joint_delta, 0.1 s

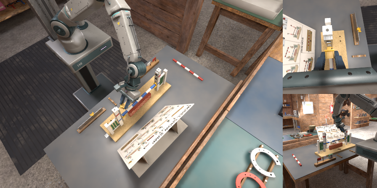R joints -31 51 -40 96 0 43 92, 617 -76 975, 0 -50 -87, -100 0 1, 25. Torso joints 610. Base. Camera 933 -243 1686, -36 34 -87, 73 69 -3

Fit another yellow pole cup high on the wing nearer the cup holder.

R499501498502499497501475 B500500500
